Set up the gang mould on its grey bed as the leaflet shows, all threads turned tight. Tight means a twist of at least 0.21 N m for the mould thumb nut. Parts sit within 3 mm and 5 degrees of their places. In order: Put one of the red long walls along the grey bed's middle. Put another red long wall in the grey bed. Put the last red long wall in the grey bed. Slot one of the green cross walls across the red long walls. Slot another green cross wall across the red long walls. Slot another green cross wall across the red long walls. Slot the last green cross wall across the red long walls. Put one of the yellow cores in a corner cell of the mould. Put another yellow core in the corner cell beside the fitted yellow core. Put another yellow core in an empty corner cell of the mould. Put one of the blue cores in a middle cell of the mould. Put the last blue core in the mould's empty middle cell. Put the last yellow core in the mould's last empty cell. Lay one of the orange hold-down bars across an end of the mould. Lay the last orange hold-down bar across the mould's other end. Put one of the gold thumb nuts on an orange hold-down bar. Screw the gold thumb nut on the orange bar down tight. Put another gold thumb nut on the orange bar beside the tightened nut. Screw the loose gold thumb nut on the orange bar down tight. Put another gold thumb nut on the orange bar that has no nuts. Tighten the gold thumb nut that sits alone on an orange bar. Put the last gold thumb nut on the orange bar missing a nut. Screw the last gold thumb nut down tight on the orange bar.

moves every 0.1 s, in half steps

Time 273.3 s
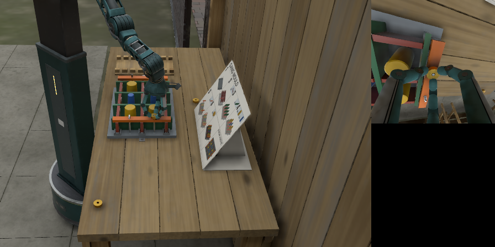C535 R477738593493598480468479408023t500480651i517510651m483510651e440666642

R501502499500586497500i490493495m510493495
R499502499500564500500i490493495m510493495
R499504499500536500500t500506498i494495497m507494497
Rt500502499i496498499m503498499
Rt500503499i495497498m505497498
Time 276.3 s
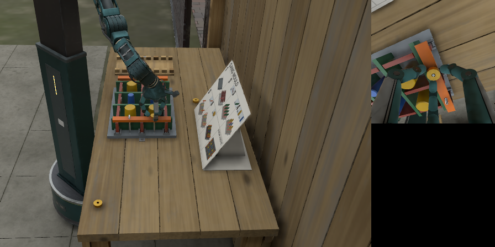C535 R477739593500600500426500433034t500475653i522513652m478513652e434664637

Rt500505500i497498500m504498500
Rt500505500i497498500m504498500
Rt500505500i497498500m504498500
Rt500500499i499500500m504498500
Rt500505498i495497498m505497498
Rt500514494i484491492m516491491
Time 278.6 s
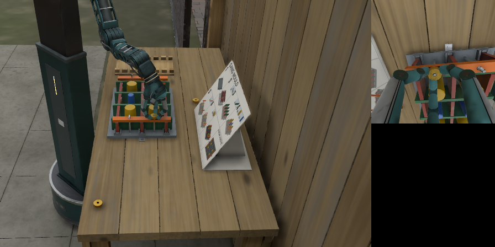C535 R478739593500600500414500552023t500482652i520512652m485509651e428686658

Rt500499500i501500500
Rt500499499i502501499m499500499
Rt500499499i502501499m500500499
Rt500494499i505503500m496502499
Rt500491500i505503501m493504500
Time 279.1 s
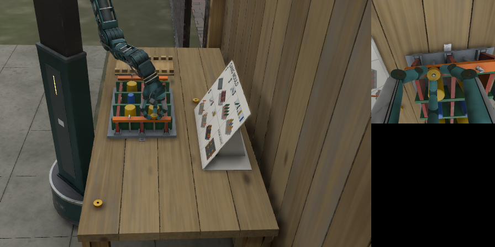C535 R477739592500600500415500553030t500478652i522513652m481511651e428686658

R499500501i503502501m492505501
Rm495503501
Rm498501501
hold
R500496500
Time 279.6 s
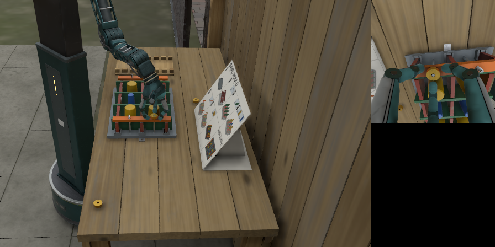C535 R477739593500600500415500553043t500470652i526515653m474515652e428686658

R500482500
R502466507
R513458533500494500500
R527460565500484500500
R541474591500476500500
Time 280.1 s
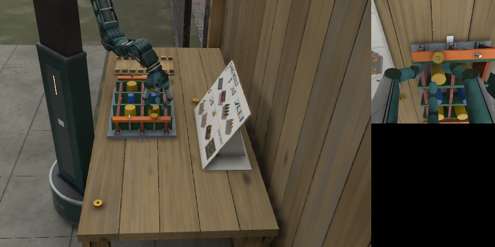C535 R481729602500600499411501546043t500470652i526515653m474515652e428688662

R550490608501470501500
R556498613501466501500
R560500609500466500500
R564500605500468500500
R567500604501468501500
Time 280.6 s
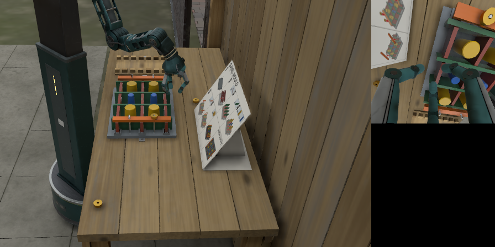C535 R497729632500600499401500517043t500470652i526515653m474515652e431692674

R571500603503470500500
R575500598501472499500
R578500595501476499500
R582500594501480499500
R586500589501484499500
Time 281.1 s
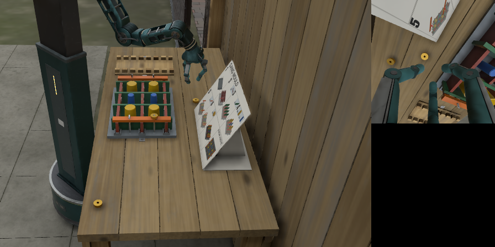C535 R518729658500600500400500493043t500470652i526515653m474515652e441690682

R589500586500488500500
R592500583500492500500
R594500580501494499500
R588498569
R576498559
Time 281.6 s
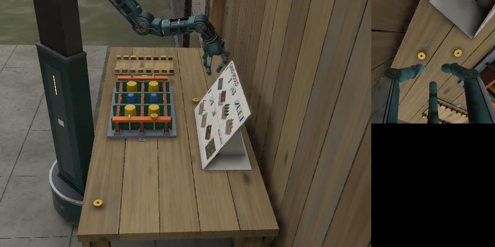C535 R543729680499600500401499487043t500470652i526515653m474515652e459679689

R557498541
R537498525
R519500512
hold
hold
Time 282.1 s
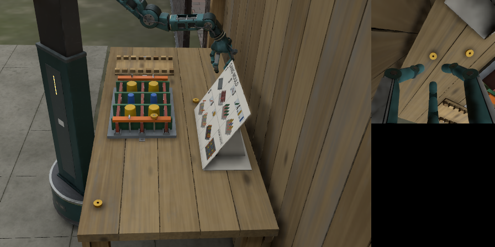C535 R550729685500600500401500488043t500470652i526515653m474515652e467671692

hold
hold
hold
R500502500
R500514500e500516500
R500532500e500534500
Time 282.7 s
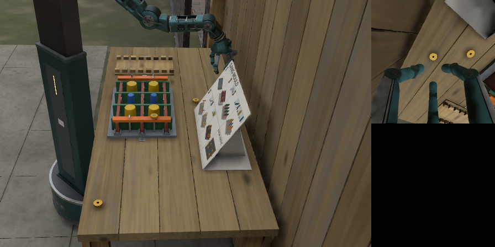C535 R550732685500600500401500488043t500470652i526515653m474515652e467673692

R500546500e500544500
R500552500e500544500
R500550500e500542500
R500544500e500542500
R500540500e500542500
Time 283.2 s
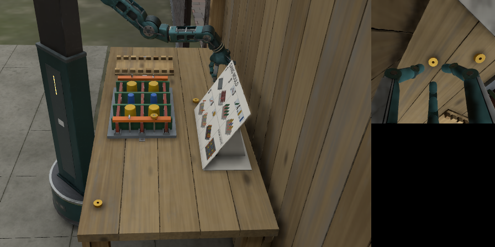C535 R550745685500600500401500488043t500470652i526515653m474515652e467684692

R500540500e500542500
R500536500e500542500
R500526500e500540500
hold
hold
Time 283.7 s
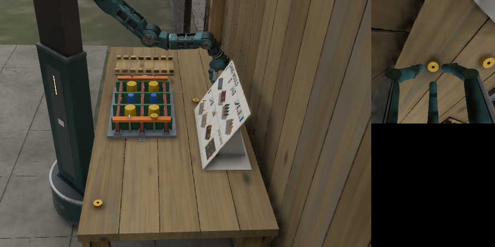C535 R550751685500600500401500488043t500470652i526515653m474515652e467694692

hold
hold
hold
R500506500
R501512499
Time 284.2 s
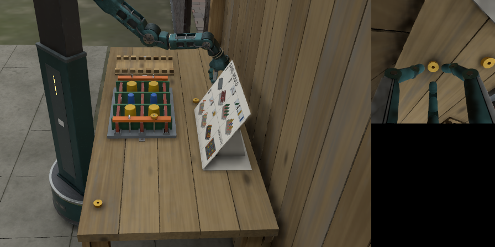C535 R550752685500600500401500488043t500470652i526515653m474515652e467694692

R500518497
R499520499
R499524501
R500524500
R500520500
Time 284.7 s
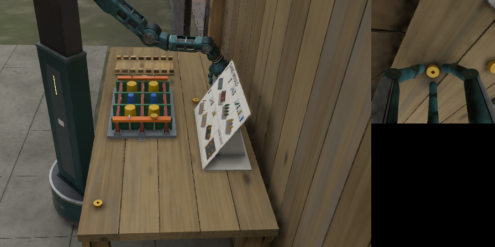C535 R550758684500600500401500488043t500470652i526515653m474515652e467693692

R500516500
R500512500
R500508500
hold
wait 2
Rt500504500i495497500m504498500
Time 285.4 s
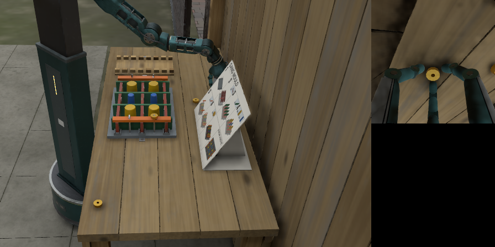C535 R550760684500600500401500488043t500470652i526515653m474515652e468693691

hold
Ri495497500m504498500
Rt500504501i495497500m504498500
Rt500504501i495497500m504498500
Rt500504500i495497500m504498500
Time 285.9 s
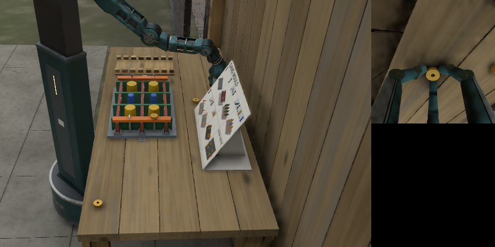C535 R550760684500600500401500488030t500476653i519511653m480512652e468693691

Rt500506500i495497500m504497500
Rt500506500i499500500m501500500
Rt500505498i493496496m506497497
Rt500513493i481489489m518490490
R500502500t500521488i471483480m528484482
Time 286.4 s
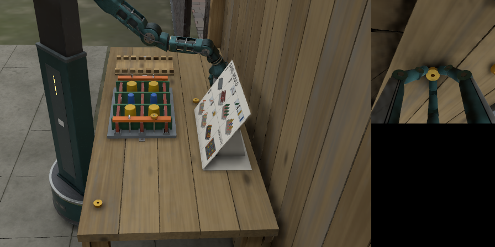C535 R550760684500600500401500488024t500479653i516509653m481511652e468693691

Rt500524487i469482478m530483480
Rt500523487
Ri471483479
Rm528484481
Rt500524487
